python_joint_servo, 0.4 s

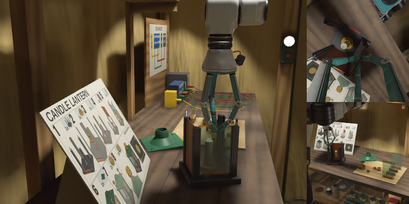R joints 92 3 -111 92 91 -69 -21, 519 136 158, 0 -1 -100, -34 94 -1, 0, tips 0 -7 199, 4 3 198, -4 3 199. Torso joints 488. Camera 513 933 402, 21 -95 -22, -98 -21 0
arm.servo_j([1.606, 0.047, -1.943, 1.598, 1.592, -1.207, -0.373])
arm.gripper.move(0.000)
arm.move_thumb(0.000, -0.007, 0.199)
arm.move_index(0.004, 0.003, 0.198)
arm.move_middle(-0.004, 0.003, 0.199)
torso.move(0.488)

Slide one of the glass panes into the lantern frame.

arm.servo_j([1.593, 0.046, -1.950, 1.591, 1.579, -1.198, -0.373])
arm.gripper.move(0.003)
arm.move_thumb(0.000, -0.010, 0.199)
arm.move_index(0.007, 0.004, 0.198)
arm.move_middle(-0.006, 0.004, 0.199)
